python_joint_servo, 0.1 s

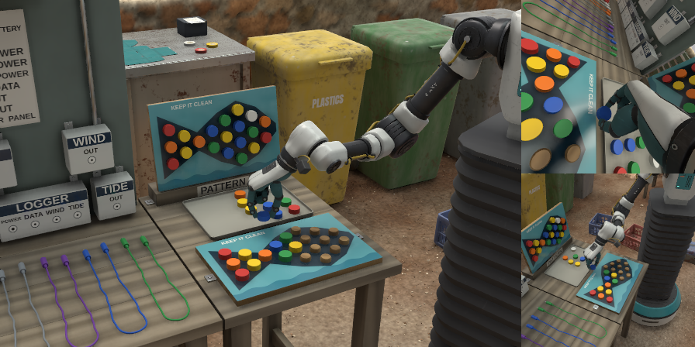R joints 7 30 95 2 -76 48, 462 -470 62, 0 -1 -100, 71 -70 1, 14, tips 15 26 124, 15 66 125, 6 44 63, -10 41 57, -22 41 52. Torso joints 405. Base. Camera 1484 490 850, -65 -62 -44, -69 72 1
arm.servo_j([0.131, 0.518, 1.659, 0.041, -1.319, 0.830])
arm.gripper.move(0.014)
arm.move_thumb(0.015, 0.026, 0.124)
arm.move_index(0.015, 0.066, 0.125)
arm.move_middle(0.006, 0.044, 0.063)
arm.move_ring(-0.010, 0.041, 0.057)
arm.move_little(-0.022, 0.041, 0.052)
torso.move(0.405)
base.move(0.000, 0.000, 0.000)

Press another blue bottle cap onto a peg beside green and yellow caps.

arm.servo_j([0.146, 0.396, 1.717, -0.018, -1.338, 0.700])
arm.gripper.move(0.000)
arm.move_thumb(0.016, 0.047, 0.118)
arm.move_index(0.018, 0.047, 0.119)
arm.move_middle(0.007, 0.045, 0.063)
arm.move_ring(-0.011, 0.042, 0.056)
arm.move_little(-0.021, 0.041, 0.052)
